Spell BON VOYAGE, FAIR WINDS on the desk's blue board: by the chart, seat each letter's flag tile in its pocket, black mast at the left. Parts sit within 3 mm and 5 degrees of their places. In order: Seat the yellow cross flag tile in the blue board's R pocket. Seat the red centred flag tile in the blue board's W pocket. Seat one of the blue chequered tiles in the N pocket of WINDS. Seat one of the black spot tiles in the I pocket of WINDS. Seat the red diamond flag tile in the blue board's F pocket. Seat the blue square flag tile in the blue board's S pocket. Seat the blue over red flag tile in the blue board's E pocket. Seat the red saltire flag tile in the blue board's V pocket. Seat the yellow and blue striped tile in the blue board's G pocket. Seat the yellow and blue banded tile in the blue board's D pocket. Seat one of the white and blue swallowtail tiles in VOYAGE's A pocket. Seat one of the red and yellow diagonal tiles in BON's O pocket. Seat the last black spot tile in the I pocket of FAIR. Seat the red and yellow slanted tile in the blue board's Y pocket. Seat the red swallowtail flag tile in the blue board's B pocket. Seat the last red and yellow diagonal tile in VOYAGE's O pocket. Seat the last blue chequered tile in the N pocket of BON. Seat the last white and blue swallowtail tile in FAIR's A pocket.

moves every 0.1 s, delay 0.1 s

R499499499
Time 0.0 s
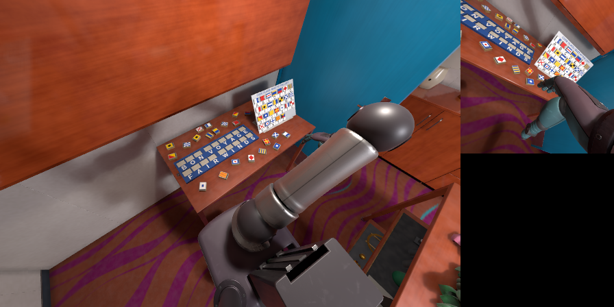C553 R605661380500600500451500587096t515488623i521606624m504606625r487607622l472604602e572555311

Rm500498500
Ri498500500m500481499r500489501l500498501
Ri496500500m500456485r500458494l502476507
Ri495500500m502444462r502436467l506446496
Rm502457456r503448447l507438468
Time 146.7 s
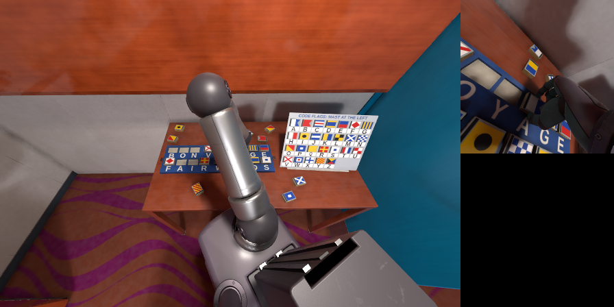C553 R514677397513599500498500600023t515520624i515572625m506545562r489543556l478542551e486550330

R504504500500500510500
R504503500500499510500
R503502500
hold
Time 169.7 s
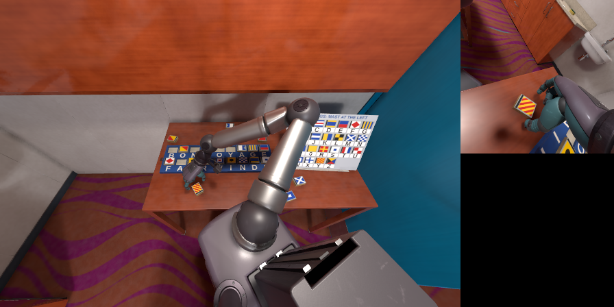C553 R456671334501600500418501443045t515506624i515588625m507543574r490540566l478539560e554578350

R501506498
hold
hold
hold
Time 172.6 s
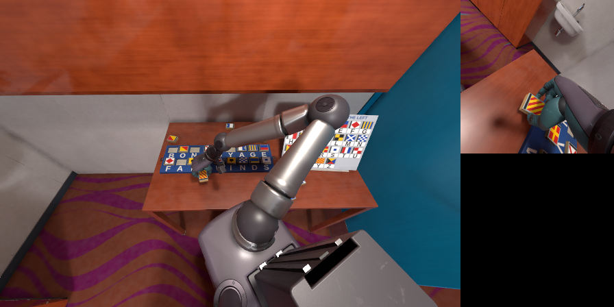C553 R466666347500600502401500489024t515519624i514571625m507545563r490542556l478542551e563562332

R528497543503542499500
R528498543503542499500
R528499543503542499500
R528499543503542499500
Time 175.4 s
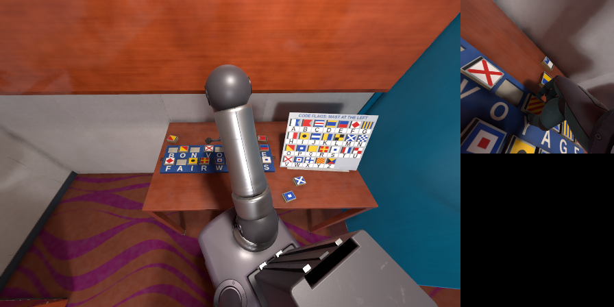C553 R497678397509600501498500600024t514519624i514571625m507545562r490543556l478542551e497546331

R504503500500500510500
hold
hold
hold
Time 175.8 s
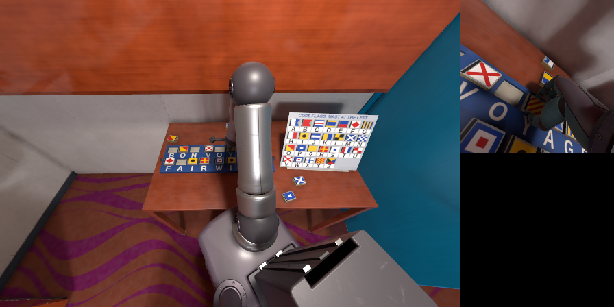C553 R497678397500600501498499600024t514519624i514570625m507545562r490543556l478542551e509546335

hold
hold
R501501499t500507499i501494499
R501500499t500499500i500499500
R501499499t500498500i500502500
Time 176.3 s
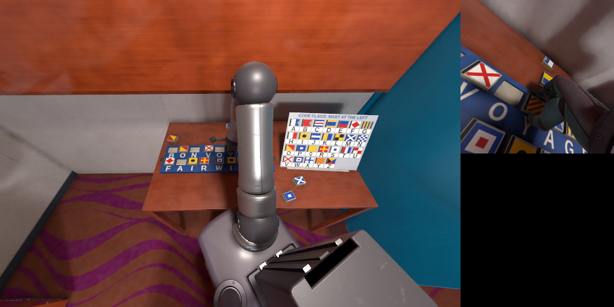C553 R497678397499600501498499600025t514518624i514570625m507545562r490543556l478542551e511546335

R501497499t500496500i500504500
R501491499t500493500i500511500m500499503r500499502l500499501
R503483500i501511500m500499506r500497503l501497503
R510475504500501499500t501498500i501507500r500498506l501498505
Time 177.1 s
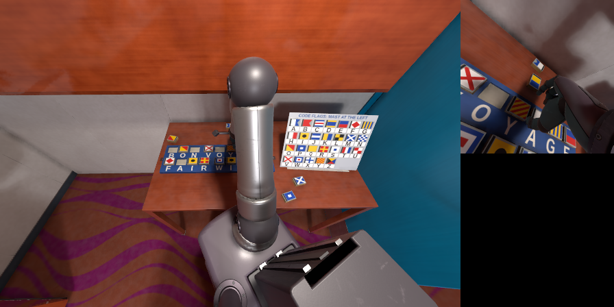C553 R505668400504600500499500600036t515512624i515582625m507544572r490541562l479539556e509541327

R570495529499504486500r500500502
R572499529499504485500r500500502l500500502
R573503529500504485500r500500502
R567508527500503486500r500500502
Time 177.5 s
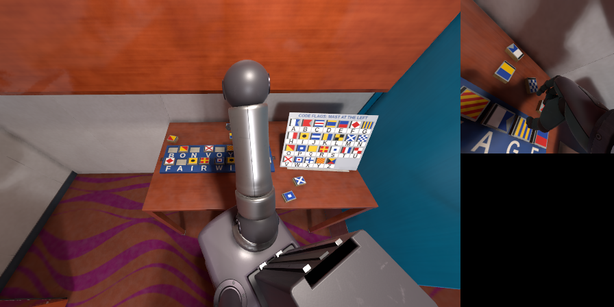C553 R531667411522598499504501600035t515512624i515581625m507543574r490541564l478539558e506546333

R558513523500503488500l501500501
R541516516500502491500
R526517510500501494500
R513514504
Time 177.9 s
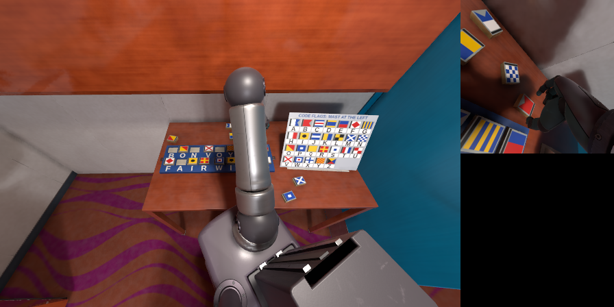C553 R547672417533595497506501600035t515512624i515581625m507543574r490541566l479539559e507553341

R505511501
hold
hold
hold
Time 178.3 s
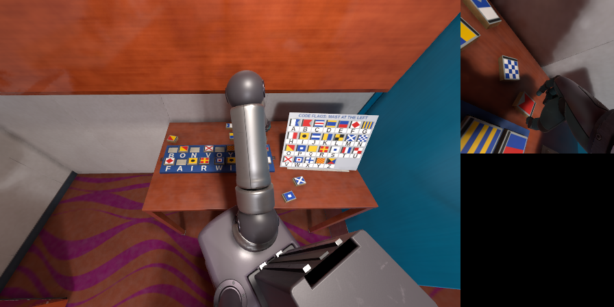C553 R548675418534594498506500600035t515512624i515581625m507543574r490541566l479539559e507555343

hold
R499505499t500510500i500490500
R499511499500501500500t500505500i500495500
R499515499
R499514499t500503500i500496500
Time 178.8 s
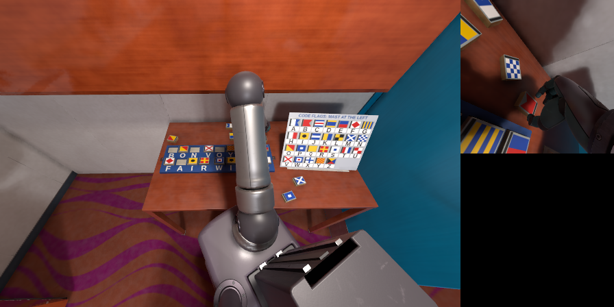C553 R548677418534594497507500600026t515518624i515575625m507543574r490541566l479539559e507556344

R499510499
R500506499
R500503499t500501500i500498500
Rt501505500i501493499m500500499r500500499l500500499
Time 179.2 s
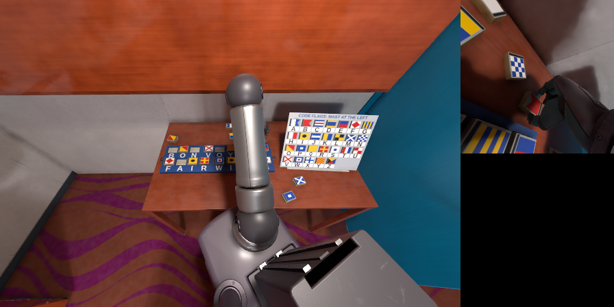C553 R548680418534594497507500600024t515519624i515574626m507543574r490541566l479539559e507559346

Rt501510499i502489498m500500497r500500497l500500497
Rt501512498i502487497
Rt501514497i502486497m500500497r500500497
Ri501487497m500500497r500500497l501501498
Rt501513498m500500497l501501498
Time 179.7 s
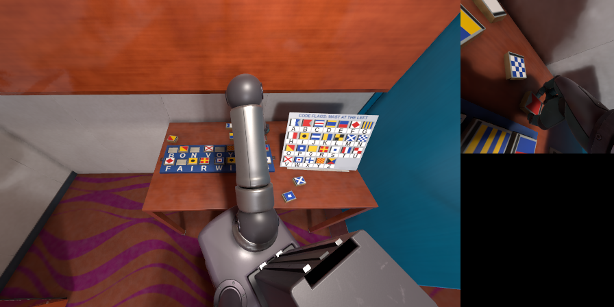C553 R548680418534594497507500600022t515520624i515572625m507543569r490541561l479540556e507559347

Rm500500497r500500497l501501498
R500496499m500500497l500500498
R500489499m500500497r500501497l500500498
R497480498501498499500
R492470497500495499500m500501498r500501498l500501498
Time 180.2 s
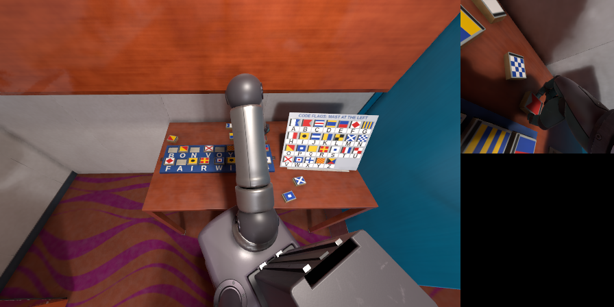C553 R548680418534594497507500600023t515520624i515572625m507543566r490541559l479540553e507558346

R480467495500487499500
R465468492500476499500m500501498r499501498
R451475489500466499500
R441483487500459499500m500501499r499501499l500501499
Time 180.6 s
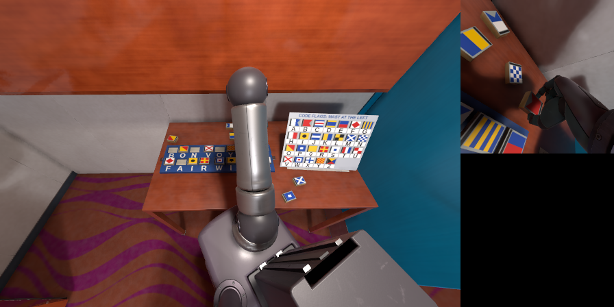C553 R542670417535594502495500600023t515520624i515572625m507544564r490542557l479541552e510550339

R435489486500455499500
R432493486501453499500
R432493486502453499500
R432494486502453500500
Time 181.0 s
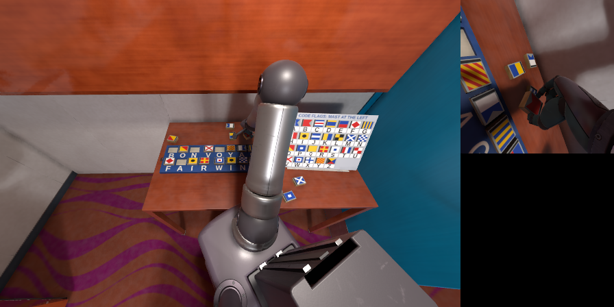C553 R522666413532593517449502586024t515520624i515572625m507545563r490542556l478542551e528544331

R432495486501452500500
R433496487501452500500
R434496488502452501500e561549517
R434496488502453501500e550557524
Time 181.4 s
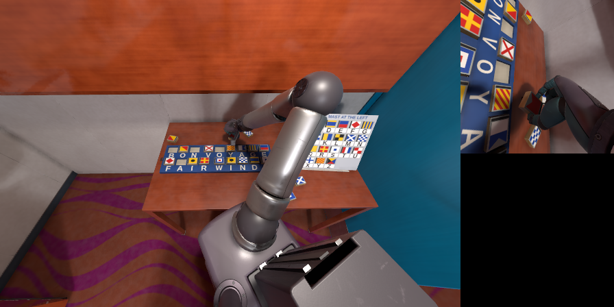C553 R496665408518592534409502541024t515520624i515572625m507545563r490542556l478542551e553555333

R434497488502453502500e538563530
R434498488502453502500
R434500488502453502500
R434501488501453502500
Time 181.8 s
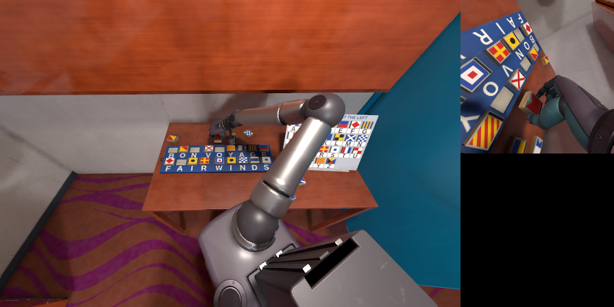C553 R473664405497592540401501489024t515520624i515572625m507545563r490542556l478542551e562575344

R433502488501453501500
R434503488501453501500
R433503488501453501500
R433504489501453502500
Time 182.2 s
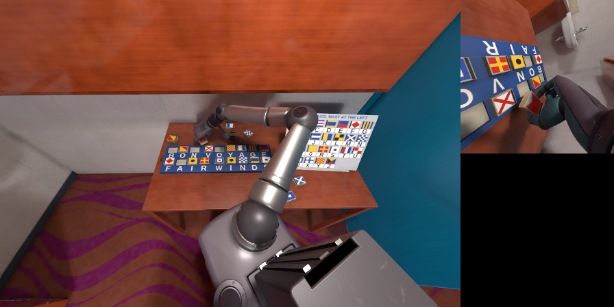C553 R451665401475591534421501439024t515520624i515572625m507545563r490542556l478542551e551593358

R433504490501453502500
R433506490501453502500
R436508490500455501500
R441511490500459501500
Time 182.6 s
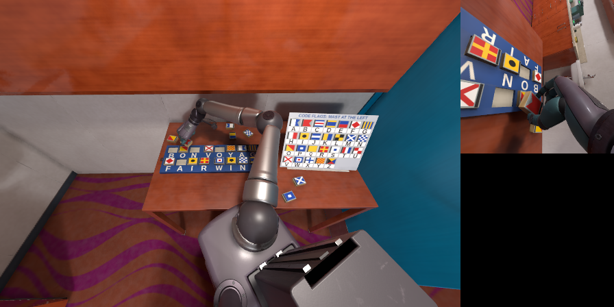C553 R431666398461590519457501410024t515520624i515572625m507545563r490542556l478542551e531603365

R453513492500468501500
R469515494501479501500
R484515496501488500500
R494512498
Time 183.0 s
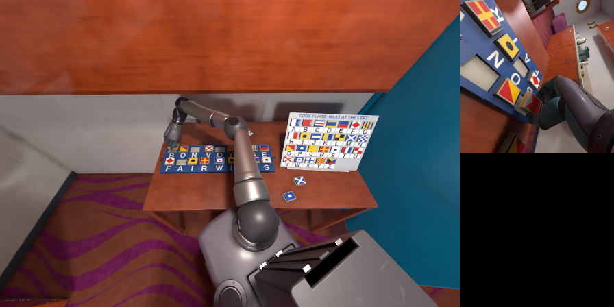C553 R413671394455589501498500400024t515520624i515572625m507545563r490542556l478542551e499612365

R498508499
hold
hold
hold
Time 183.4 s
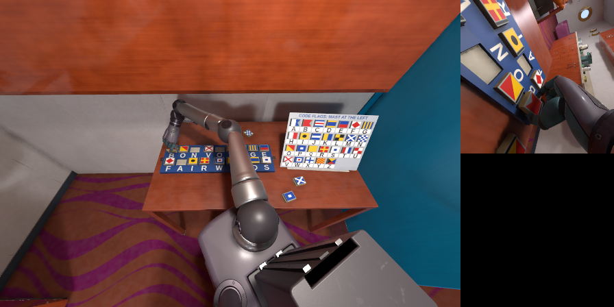C553 R412674394456590500501500400024t515520624i515572625m507545563r490542556l478542551e497613365

hold
R501501500
R500502500501500501500
R500505500
R501506499
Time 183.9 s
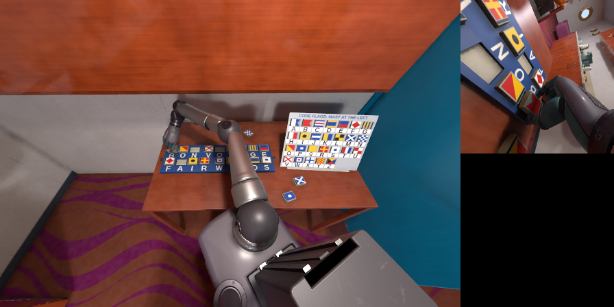C553 R412675394455590500501501400024t515520624i515572625m507545563r490542556l478542551e497613365

R503506499
R503504500500500499500
R502503500500500496500
R499503500500500493500
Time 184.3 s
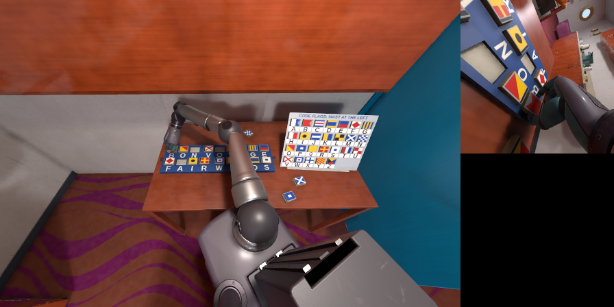C553 R412677394456590501501501400023t514520624i515572625m507545563r490542556l478542551e497614365

R498503499500500491500
R498502499500500491500
R499501499500500493500
hold
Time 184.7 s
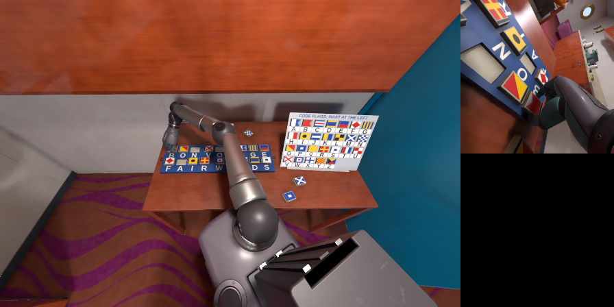C553 R412678394464593500501501400024t515520624i515572625m507545563r490542556l478542551e491615363

R500500499
hold
Rt502514497r500501500
hold
Rt501507499i501494499
R501499499t499500500i500499500r500499500
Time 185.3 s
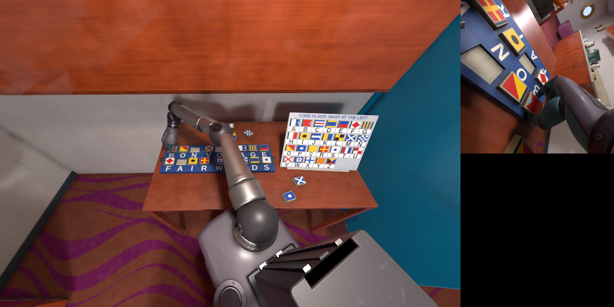C553 R412678394466594500501501400024t515520624i515572625m507545563r490543556l478542551e488615362

Rt500498500i500502500
R501498499t500496500i500504500
R501493499t500491500i500511500m500499503r500499502l500499501
R501486499t500487500i500517500m500499506l501498505
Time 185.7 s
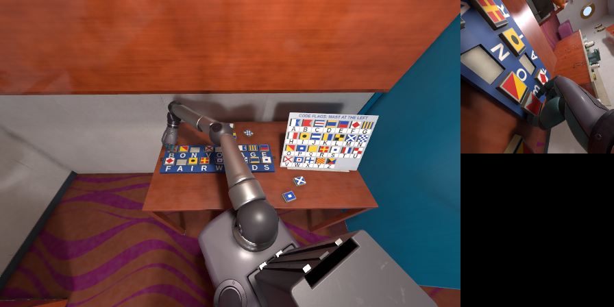C553 R412678394466594500501501400028t515516624i515575625m507545563r490542556l478542551e489614362

R502479498500503500500t500490500i500512500r500499506l500499504
R504474495500509499500t500495500i500505500m500500506r500499504l501498504e521484507
R507475491500518497500m500500505l500499504e540480509
R511481485499529495500m499499505r500500502l501499504
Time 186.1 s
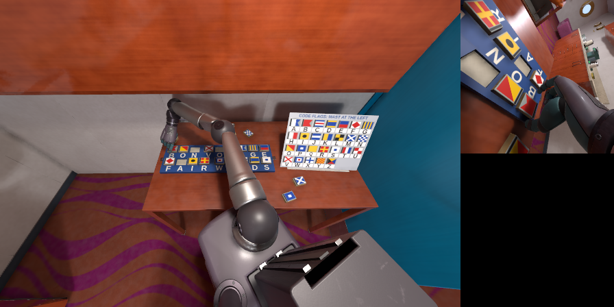C553 R412673393467594502498501400046t514506624i515588625m507544569r490541561l478540555e492611363

R514489480498539494500r500500502
R516494477497545494500t500501500r500500502
R517497476496548494500m500500501r500500502l500500501
R518499476494549495500r500500502
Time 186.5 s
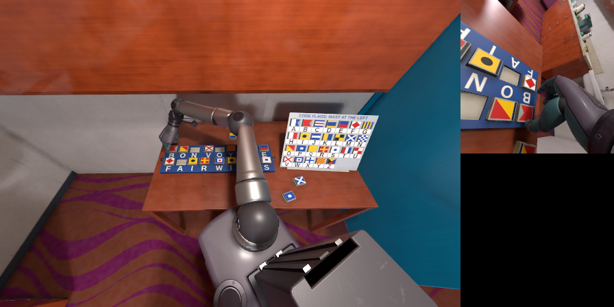C553 R416668389476596512461502408045t515505624i515588625m506543574r490540563l479539559e511602366

R518499476493550495500r500500502
R518499477493550496500e530450482
R518499477492550497500
R518500478492550498500
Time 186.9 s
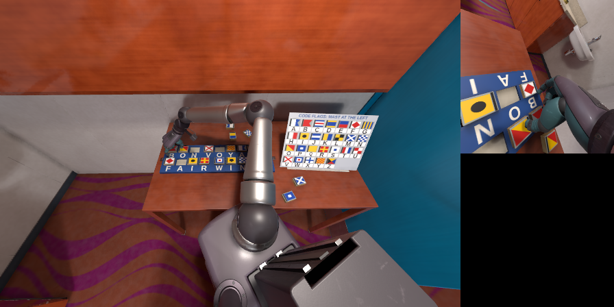C553 R422668381491598515418501443044t515506624i515588625m506543574r490540566l478539559e525587362

R518500478492550499500
R518500478492549500500
R517499479492547501500
R516499482493543502500
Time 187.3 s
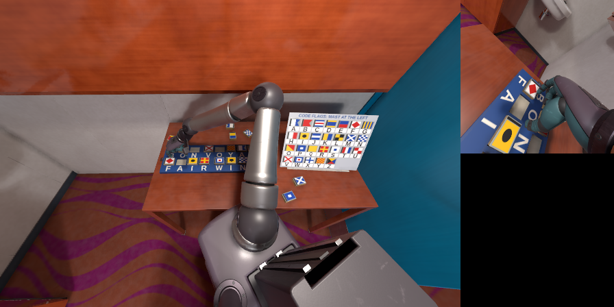C553 R428669374501600509400501497044t515506624i515588625m506543574r490540566l478539559e523565352

R513498487495534503500
R510497492497523502500
R506497496499513501500
hold
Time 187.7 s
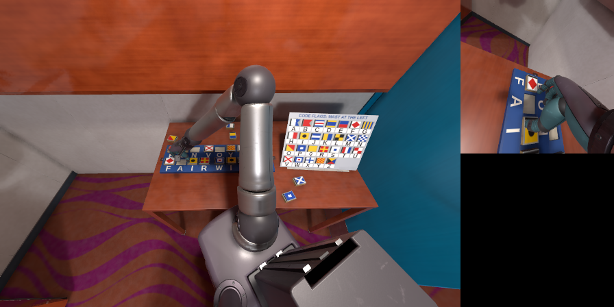C553 R433668369500600501407500538044t515506624i515588625m506543574r490540566l478539559e511549338

R501499499500502500500
hold
hold
B502504500
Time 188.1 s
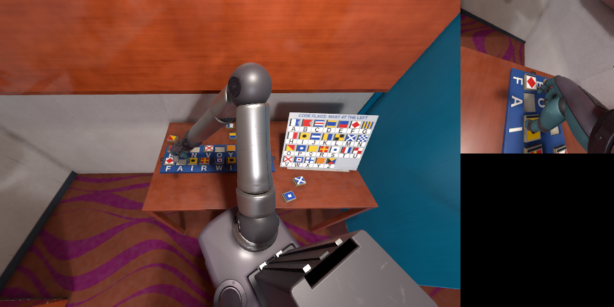C553 R433668368500600501410500543044t515506624i515588625m506543574r490540566l478539559e509547335

B507513500
B514527500
B521540500
B525548500
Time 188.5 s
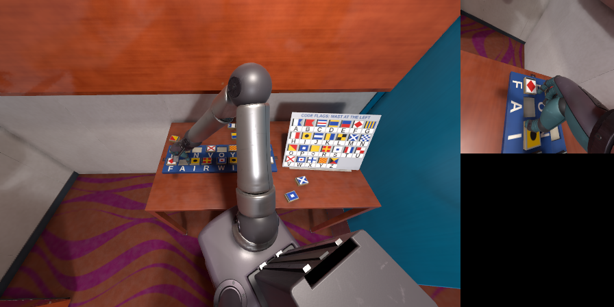C553 R432668369500600501409499543044t515506624i515588625m506543574r490540566l478539559e505548335

R499500499 B527551500
B526550500
B523544500
B518533500
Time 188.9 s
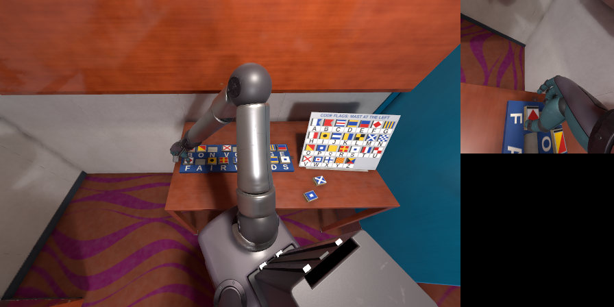C553 R433668369500600501409500542044t515506624i515588625m506543574r490540566l478539559e509547336

B511520500
hold
hold
hold
